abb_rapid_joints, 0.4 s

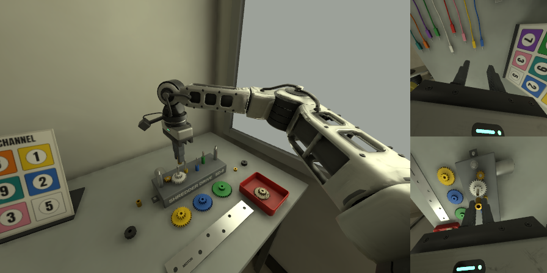R joints 102 29 -93 83 -79 95 -47, 495 -126 140, -1 0 -100, 98 20 -1, 14. L joints 140 71 -126 106 -72 98 110, 382 366 182, 0 1 -100, 98 -21 0, 40. Torso joints 313. Base. Camera 122 -40 414, 79 -39 -47, -44 -90 0
T_ROB_R: MoveAbsJ [102.2,29.0,-92.7,83.5,-79.5,94.6,-47.1], vmax, fine, tool0;
T_ROB_R: g_MoveTo 13.6;
T_ROB_L: MoveAbsJ [140.5,70.8,-126.0,106.4,-72.5,98.1,109.8], vmax, fine, tool0;
T_ROB_L: g_MoveTo 40.3;
Set_torso [312.7];
Set_base [0.0,0.0,0.0];

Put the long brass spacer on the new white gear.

T_ROB_R: MoveAbsJ [101.5,28.1,-92.9,83.9,-79.9,93.8,-45.9], vmax, fine, tool0;
T_ROB_R: g_MoveTo 0.0;
Set_base [0.1,0.0,0.0];
